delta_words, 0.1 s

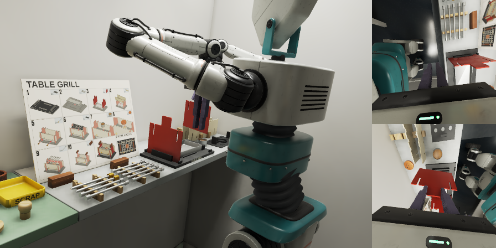R 77 165 1322, -28 93 -25, 68 1 -74, 44. L 69 214 984, -1 100 0, -83 0 56, 13. Base. Camera 397, 2 21 98, 99 -12 0

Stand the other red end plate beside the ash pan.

R right 3 down 22 near 25 ccw 8 close 10 L right 0 B500500500
